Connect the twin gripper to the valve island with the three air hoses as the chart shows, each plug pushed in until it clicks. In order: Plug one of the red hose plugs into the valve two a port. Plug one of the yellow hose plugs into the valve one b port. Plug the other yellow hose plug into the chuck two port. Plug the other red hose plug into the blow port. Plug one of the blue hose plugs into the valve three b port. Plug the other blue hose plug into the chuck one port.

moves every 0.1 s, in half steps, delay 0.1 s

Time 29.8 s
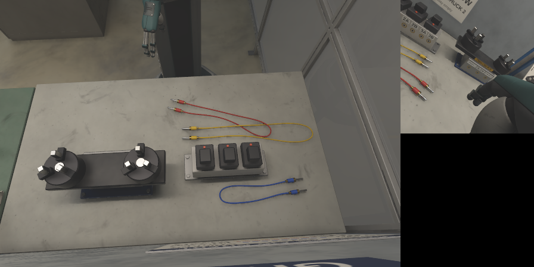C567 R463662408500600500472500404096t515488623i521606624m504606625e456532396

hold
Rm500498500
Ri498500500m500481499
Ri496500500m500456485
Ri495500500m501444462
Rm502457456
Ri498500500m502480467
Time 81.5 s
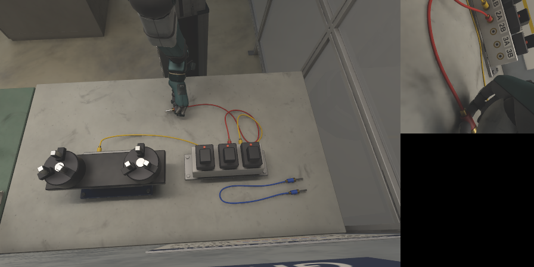C567 R476712365461591483539500408001t517535606i518558607m507543565e478582362

R496436499502498501500t502509495i502491495m500501498
R490434494503496505500t501508496i501491496
R478446485510488514500i501492496
R462468475517476527500m500501500
R448484466524466535500i502492496
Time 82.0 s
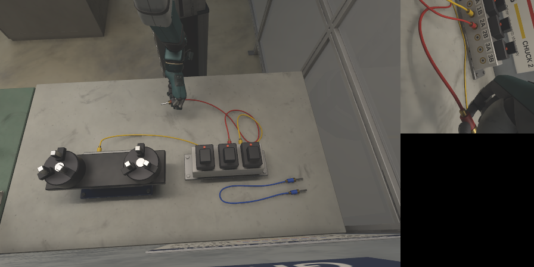C567 R474696363457589485543506410002t517534606i518558607m507544563e476564363

R436490459528458538500
R431492456532452537500t502511494i502490494
R429494456534448535500t502513493i502488493
R427492459533446533500t502515492i502486492
R425492459534446528500t503517490i503484490
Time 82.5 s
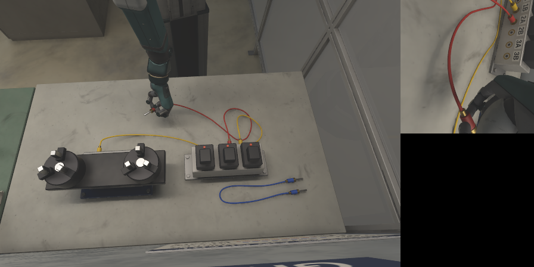C567 R456693352435574484566545440003t517534606i519558607m507545563e468551367

R427492459533446523500t503518489i502483489
R430492462530448519500
R440500462526452514500t503520489i503481489
R457516462521458509500
R473532461514466507500
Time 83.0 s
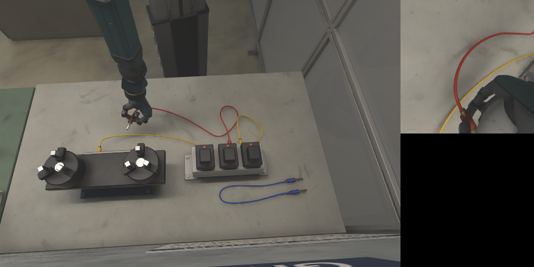C567 R438691341432567470572569492002t518535606i519558607m507545563e459548371

R489542459509476504500
R499544465507482502500t503519489i503483489
R503536472504486501500t502515492i502486491
R502524483502492501500t503517490i503484490
R502510491t503517491
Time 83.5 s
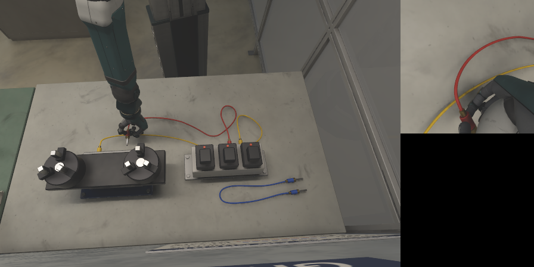C567 R435701331438568461569571515002t517535606i519558608m507545563e458560368

Rt502513494i501488493m500501499
Rt502509496i502491496
R501500502i502491495m500500499
Rm500499500
hold
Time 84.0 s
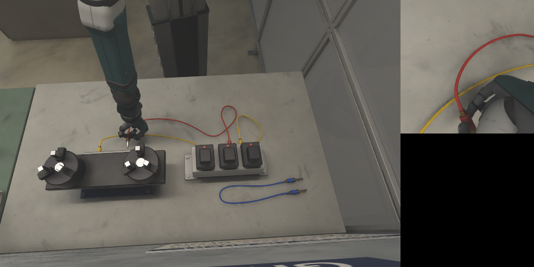C567 R435702330438568460568571515003t518534606i519558608m507546562e458561367

R495500497
R482500494499498502500
R471500491
R465500486499498502500
R466498488499498502500
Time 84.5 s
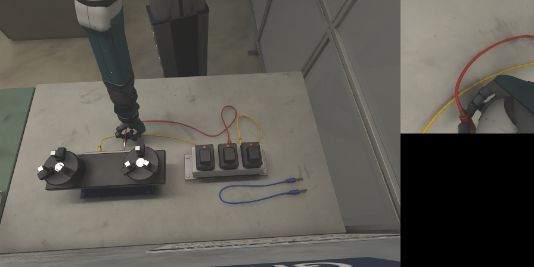C567 R431702328438567460568572516003t518534606i519558608m507545562e456562368

R470498489
R480500493499500502500
hold
R498500501
hold
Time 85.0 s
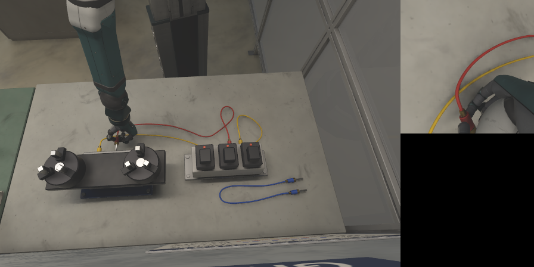C567 R425702326437565458566573515003t518534606i519558608m507545562e453564369

hold
R500500492500498500500
R502500483
R501500481
R501498481498500501500
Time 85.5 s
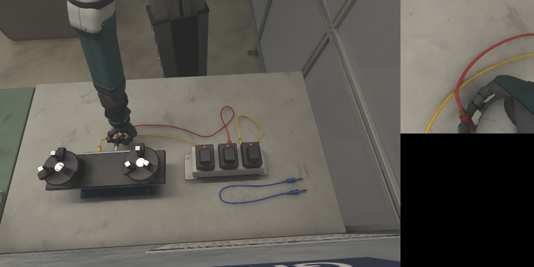C567 R425702324437565458566573516003t518534606i519558608m507545562e454564369

R502498483
R499500482
R499500482
R499498480500500500500t501512494i502489494m500500501
R496498476t501514493i502487493
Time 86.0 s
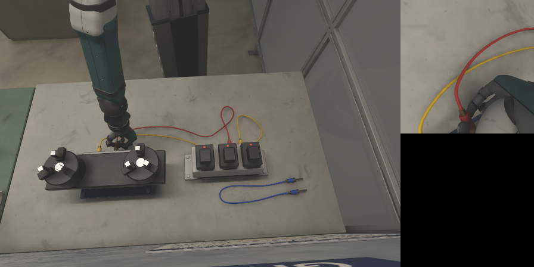C567 R425702320437565457566573515003t519534606i519558607m507545562e455566368

R496500478t501516492i502486491
R495498474t501517491i502484490
R495498472t501519490i503482489
R496496468498500501500t501520489
R496496468
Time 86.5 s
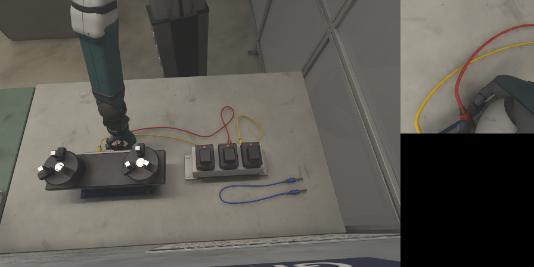C567 R425703317438566458566573516002t520535605i518558607m507545563e455568368

Ri504481488
R495496483
hold
hold
R495498487
R496498491
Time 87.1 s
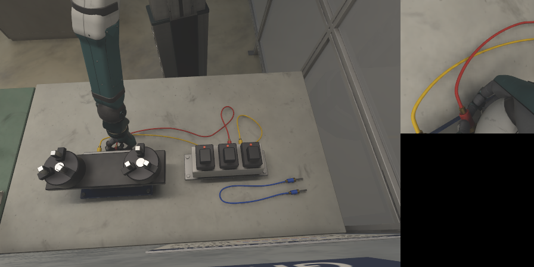C567 R426703315438566458566573516001t520535605i519558607m507545563e456568368

R495498495
R495498497
R495498497
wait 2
Rt501510495i502489495
R496498499t501500500i500499500
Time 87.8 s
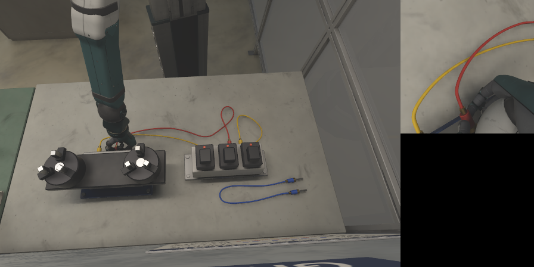C567 R425702316438566458566573516001t519535605i519558607m507545563e456568368

Rt500498500i499502500
R496500499500502500500t500496500i499503499
Rt500496500i500503499
Ri500502500
Rt500499500
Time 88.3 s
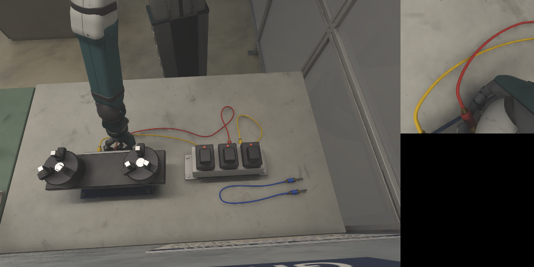C567 R425702316437566458567573515008t519531606i518563607m507545563e455568368

Rt500501500
R501498502t500501500
R508492508500498500500
R514482515
R517466525i500499500
R519454532t499499500i500501500m500499503
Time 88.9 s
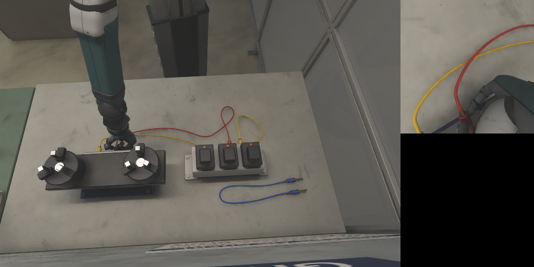C567 R426700317438566457566573516008t520531606i518563608m507545563e456565368

R529448540499504498500t499498500m500499506
R544448540497512497500i499502500
R576472530492516494500t499499501m500500506
R606498518489520490500t499499501m499500506
R621508512491522488500
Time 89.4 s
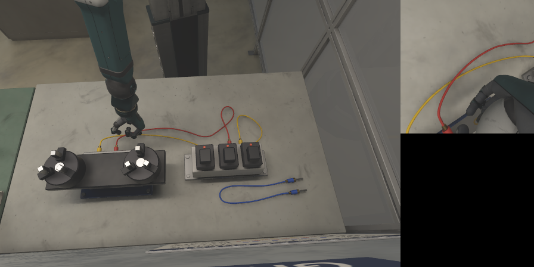C567 R438689327436566460569572508010t519529606i518565608m507544569e462549369

R623510514490520486500
R625510513490518484500
R628510514492518484500
R627510513493518481500
R629510512493516481500
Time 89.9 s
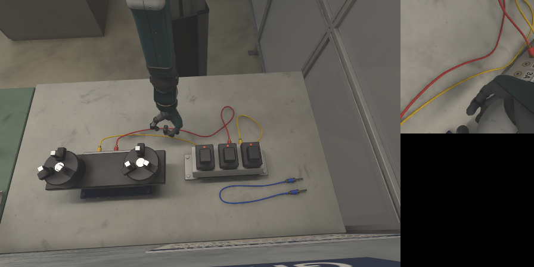C567 R470691331438571465578562488011t518529607i517565608m506544573e482548366

R630510514493516481500
R630510514494516479500
R628510514496516478500
R627510512496516478500
R630510514498518476500
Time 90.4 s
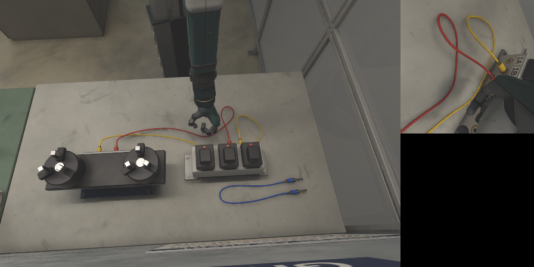C567 R503694334447579470584546472011t518529607i517565608m506544573e504550367

R630508514500518475500
R628508514502518475500
R628510514502518475500
R628510514504520474500
R628510514506520474500
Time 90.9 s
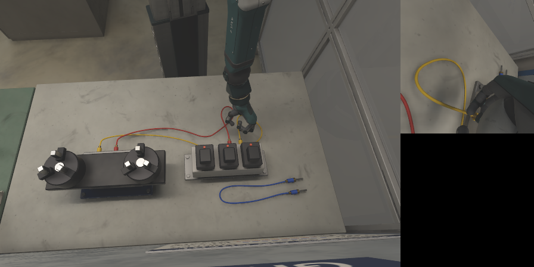C567 R537697338461590479586527457011t518529607i517565608m506544573e524554372

R626508515508520473500
R622508510508524473500
R609508482509534471500
R590506448512544468500
R556504411510552468500
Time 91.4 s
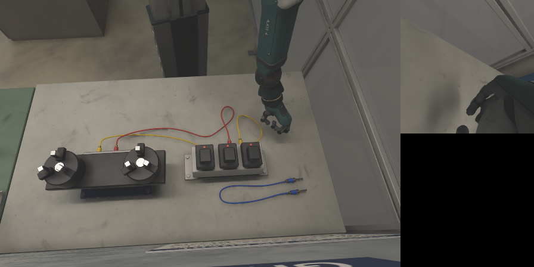C567 R569699339481598492578510438011t518529607i517565608m506544573e538560379

R522500385510556468500
R505500377508556469500
R501500378509552471500
R500500388508546473500
R499502401504540476500
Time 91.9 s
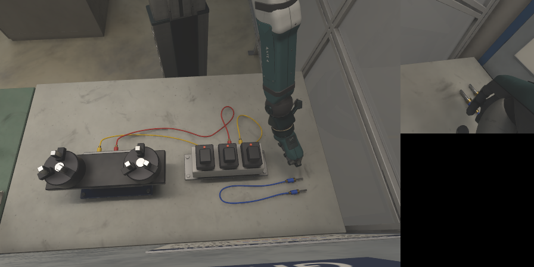C567 R578700311509599505540501409011t518529607i517565608m506544573e533574374

R494508423503530481500
R494512446501520487500
R494510470500510494500
hold
hold
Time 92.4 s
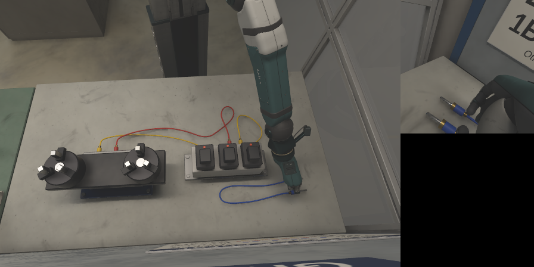C567 R579702294525597505517501401011t518529607i517565608m506544573e528588373

hold
hold
hold
R506518500
R511534501
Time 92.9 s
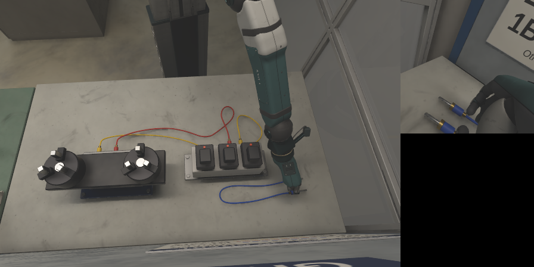C567 R579702293525597505517500401011t518529607i517565608m506544573e528588373

R511538501500498500500
R508532500
R504528499
R500524500
R500520500
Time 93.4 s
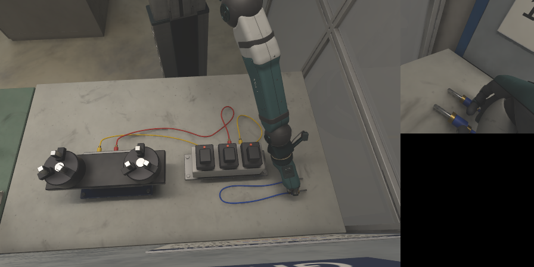C567 R581711293525597505518501402011t518529607i517565608m506544573e527602376

R499520502
R499520504t500505500i500497501
hold
Ri500497502
Rt500503500i500497502
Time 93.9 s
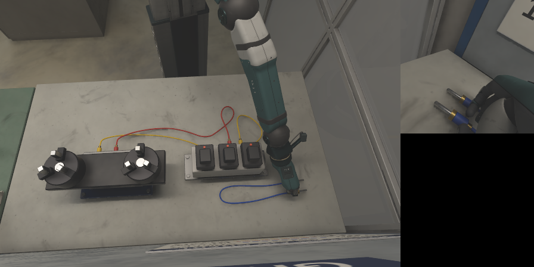C567 R581712292526596503518498402005t518532607i518560606m506544573e526606377

Ri500498502
Rt500501498i500500501
Rt501510494i501493497m500500498
Rt502518489i503488493m500500497
Rt502520487i503486491
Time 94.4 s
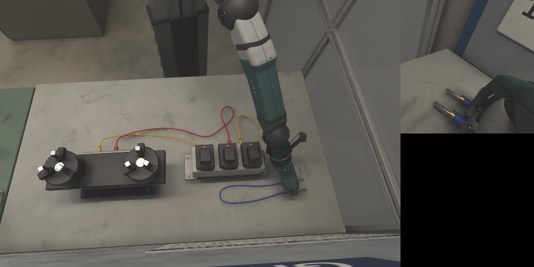C567 R581712292526596503518498402003t518532607i519557605m506544573e526606377

Rt502523485i503485493m500500497
Rt502521486i501490499m500500497
Rt502521487i501493503m500500497
Ri500495503m500500497
Rt502520487i500494503m500500497
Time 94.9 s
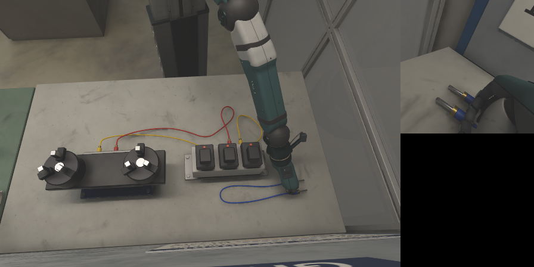C567 R581713293526597504518500402000t518538606i521545597m506543568e526607377

Ri501493502m500500497
Rt503521485m500500497
Rt503522485i501493501m500501498
R499502498500500500500t503522484
Ri501493500m500501499
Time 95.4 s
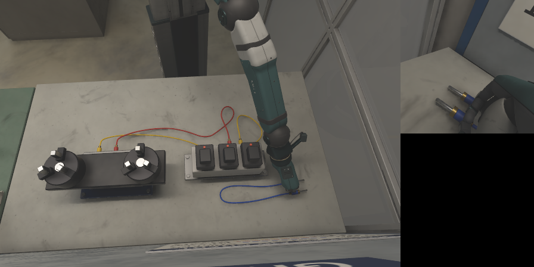C567 R581713293526597504518500402000t518538608i521544598m506544564e526607377

Rt503524484i501491499
Rt503522486i501493501
R501504502t503520488i501494502m500500501
Rt502518488i500495502
Rt502516490i500497503m500500502
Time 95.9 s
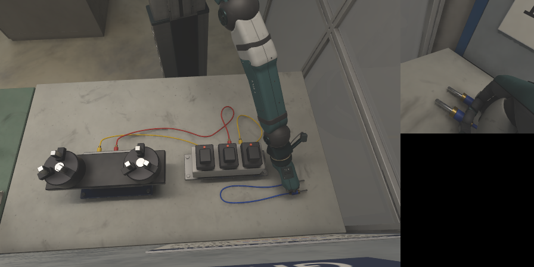C567 R582712293526597504518499402000t517538609i521543599m506545563e526606377

R500500500t502515491i500498503m500500503
hold
Rm500499503
R500502500
hold
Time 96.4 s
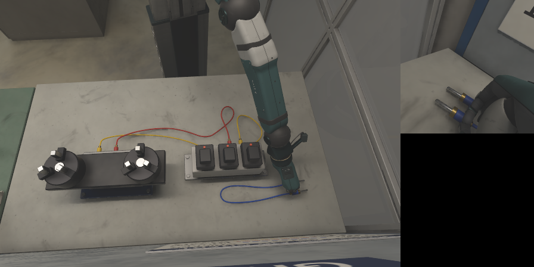C567 R582712293526597504518500402000t517538610i521543600m506544567e527606377

R500500500
hold
Rt503516490
hold
R500504500t503515491i500499503
R499510504t501506495i498508506m500500502
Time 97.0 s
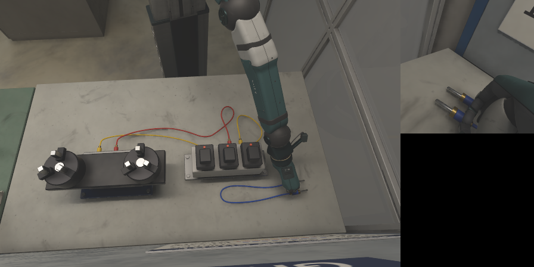C567 R582712293526597504518500402000t517538610i521543600m506543567e527606377

R498516507t501494496i497518507
R498516507t500488497i496521507m500500502
R498514507502500501500i496522508m500500502
Ri496523507m500500502
Rt500497500i496523508m500500502
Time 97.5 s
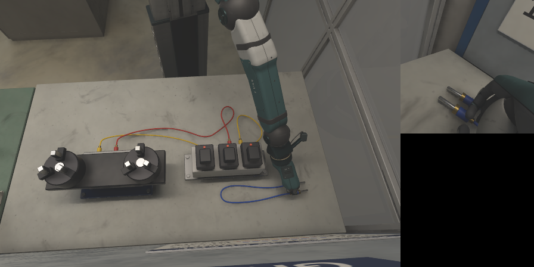C567 R582712293526596503518499402006t517529607i520556601m506543570e527606377

Ri496519507m500500502
R498516507i497514506m500500503
R498504509i497511507
R498490507i498506506
R496468499i500496502
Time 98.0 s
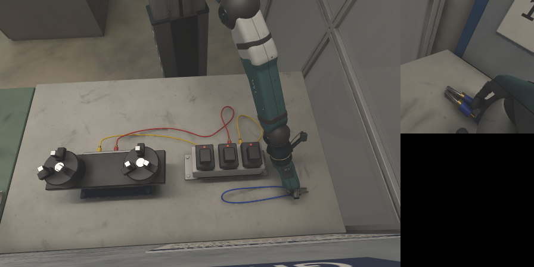C567 R581712293526597504518499402021t517526607i515580609m506543573e527604376

R481456499502502499500i501489498
R466452496502506499500i502489497
R457454495502506499500i501492497
R457456493500506500500
R467466494500504500500
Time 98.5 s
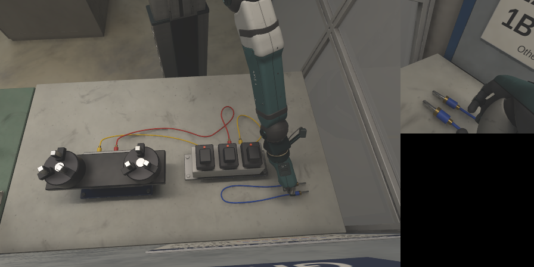C567 R575701292526597504514500401017t517525607i517570608m506543574e526586371

R483482496i500499500
hold
hold
hold
hold
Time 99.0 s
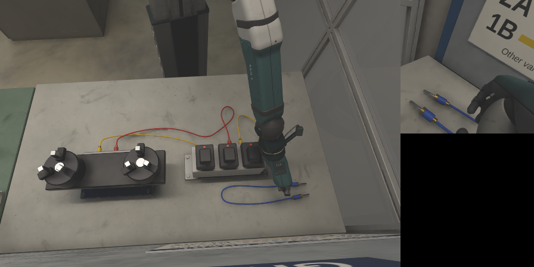C567 R570697292526597503512500401015t517526607i517568608m506543574e525580370

hold
hold
hold
hold
hold
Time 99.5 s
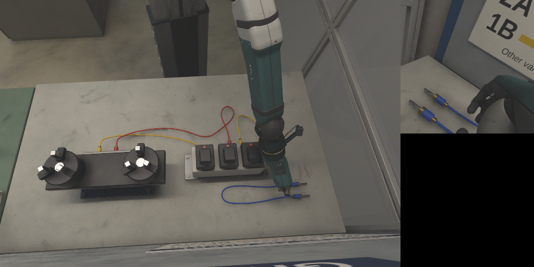C567 R570697292526597503512500401015t517526607i517568608m506543574e525580370

hold
hold
hold
hold
hold
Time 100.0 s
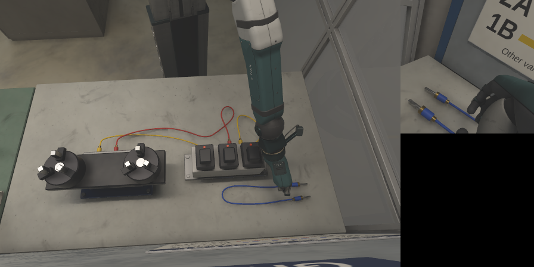C567 R570697292526597503512500401015t517526607i517568608m506543574e525580370

hold
hold
hold
hold
hold
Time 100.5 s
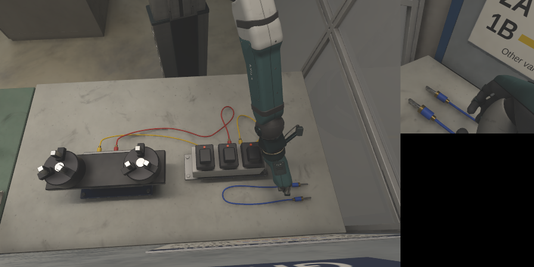C567 R570697292526597503512500401015t517526607i517568608m506543574e525580370

hold
hold
hold
hold
R500490508
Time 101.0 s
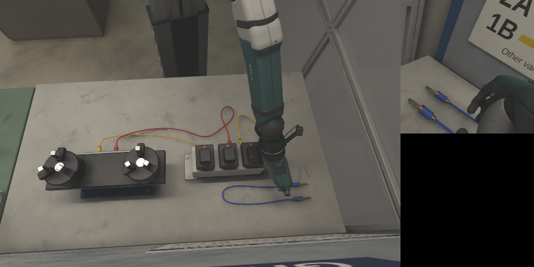C567 R570697292526597503512500401015t517526607i517568608m506543574e525580370

R498478517
R498468523
R498466525
R498466525501498502500
R500472523
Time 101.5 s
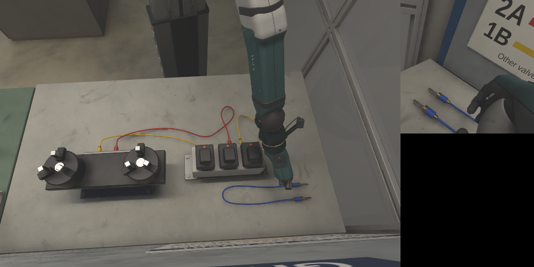C567 R570692295526596503513500401015t517526607i517568608m506543574e525571370

R502484514
R502494506
R500498500500500500500
R500500500
B501500500
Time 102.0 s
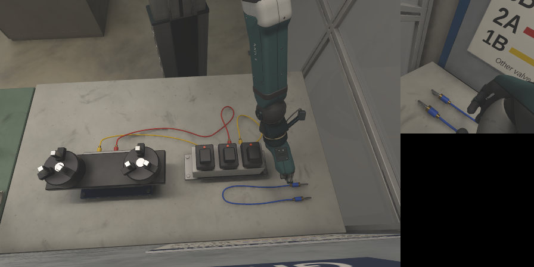C567 R570687299526597503514500401015t517526607i517568608m506543574e526565371

B510500500
B525500500
B538500500
B542500500
B536500500
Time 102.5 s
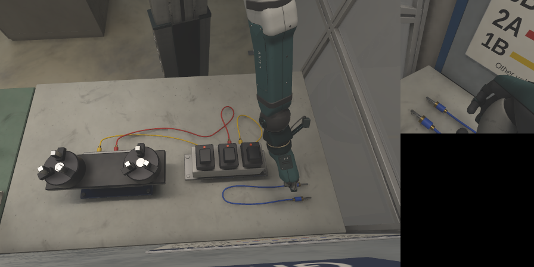C567 R572686290526597503514499401015t517526607i517568608m506543574e529565362

B522500500
R498494507500500500500
hold
hold
hold
